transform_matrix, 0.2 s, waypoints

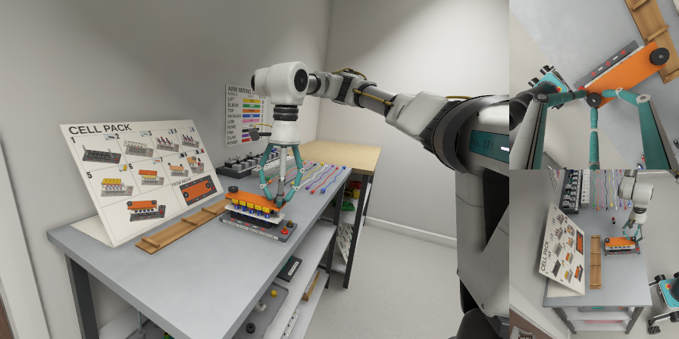R 414 -149 94, 0 0 -100, 30 -95 0, 37, tips 0 -24 199, 21 12 199, -22 13 200. Base. Camera 278 393 325, 35 -90 -27, -93 -37 5
matrix: 0.953 0.302 -0.001 0.414 0.302 -0.953 0.002 -0.149 0.000 -0.002 -1.000 0.094; gripper: 0.037; thumb: 0.000 -0.024 0.199; index: 0.021 0.012 0.199; middle: -0.022 0.013 0.200
base: 0.000 0.000 0.000

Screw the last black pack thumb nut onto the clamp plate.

matrix: 0.143 0.990 0.002 0.414 0.990 -0.143 -0.003 -0.150 -0.003 0.003 -1.000 0.093; thumb: 0.000 -0.023 0.199; index: 0.022 0.013 0.199; middle: -0.022 0.012 0.200
base: 0.000 0.001 0.000
